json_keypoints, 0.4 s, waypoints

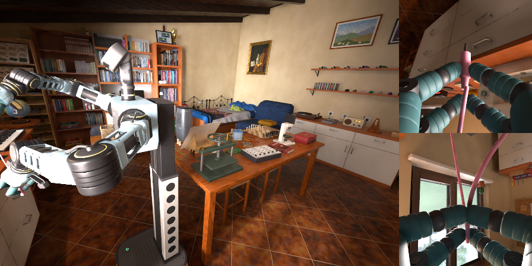R 551 12 1304, 61 61 -50, -71 71 0, 0, tips 19 -4 110, 19 6 109, -19 7 129, -19 -7 129. L 475 96 1056, 40 -51 -76, 70 70 -11, 5, tips 18 10 131, 19 -11 131, -19 -5 130, -19 5 130. Base. Camera 222 862 1457, -53 -78 -33, -83 55 4
{"right": {"points": [478.0, -61.3, 1363.7, 558.5, 5.3, 1303.8, 544.3, 19.4, 1303.8], "thumb": [18.6, -4.3, 109.7], "index": [18.6, 6.1, 109.2], "middle": [-18.6, 6.6, 129.3], "ring": [-18.6, -6.5, 129.4]}, "left": {"points": [427.2, 158.0, 1147.2, 483.5, 104.9, 1054.7, 466.3, 87.6, 1057.4], "thumb": [18.0, 9.8, 131.0], "index": [18.6, -11.0, 131.2], "middle": [-18.6, -5.2, 129.7], "ring": [-18.6, 5.3, 129.6]}, "base": [0.0, 0.0, 0.000]}

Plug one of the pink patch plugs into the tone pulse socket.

{"right": {"points": [477.7, -61.6, 1364.4, 558.0, 4.9, 1304.1, 543.8, 19.0, 1304.1], "thumb": [18.6, 9.8, 97.5], "index": [18.6, -14.6, 87.5], "middle": [-18.6, 2.7, 127.7], "ring": [-18.6, -2.7, 127.8]}, "left": {"points": [426.4, 157.6, 1147.4, 481.8, 103.5, 1055.2, 467.3, 89.0, 1057.3], "thumb": [18.7, -3.2, 125.1], "index": [19.6, 12.0, 119.2], "middle": [-18.6, 11.3, 120.5], "ring": [-18.6, -11.2, 120.4]}, "base": [0.2, 97.1, 0.001]}
